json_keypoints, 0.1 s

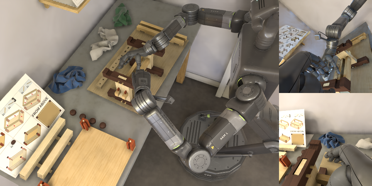R 586 85 221, 19 67 -72, 96 -27 1, 88, tips 15 -6 124, 21 97 127, 4 96 125, -13 99 122, -27 95 107. L 469 232 332, 23 -38 -90, -18 89 -42, 41, tips 15 -19 125, 21 -74 126, 5 -75 126, -13 -75 121, -27 -77 110. Base. Camera 295 849 1223, 17 -53 -83, -97 -25 -3
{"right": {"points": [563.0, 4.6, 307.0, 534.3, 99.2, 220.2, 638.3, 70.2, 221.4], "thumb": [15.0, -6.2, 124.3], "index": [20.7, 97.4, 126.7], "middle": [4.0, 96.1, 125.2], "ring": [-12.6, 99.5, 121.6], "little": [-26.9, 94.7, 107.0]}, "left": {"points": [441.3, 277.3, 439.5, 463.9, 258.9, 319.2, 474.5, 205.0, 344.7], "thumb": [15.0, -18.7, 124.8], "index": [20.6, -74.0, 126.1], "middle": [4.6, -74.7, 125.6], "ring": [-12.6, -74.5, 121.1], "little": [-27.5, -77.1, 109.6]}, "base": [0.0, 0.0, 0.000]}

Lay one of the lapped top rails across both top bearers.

{"right": {"points": [564.8, -29.5, 329.1, 537.9, 54.7, 236.7, 625.3, 40.9, 241.2], "thumb": [15.0, 6.8, 124.3], "index": [20.7, 91.4, 125.7], "middle": [4.0, 85.1, 125.2], "ring": [-12.6, 87.5, 121.6], "little": [-27.9, 85.7, 109.0]}, "left": {"points": [441.1, 276.7, 439.7, 463.8, 258.4, 319.4, 474.4, 204.5, 344.9], "thumb": [14.8, -18.5, 124.8], "index": [21.1, -74.5, 126.1], "middle": [4.6, -75.2, 125.6], "little": [-27.5, -76.5, 109.5]}, "base": [0.0, 0.2, 0.000]}
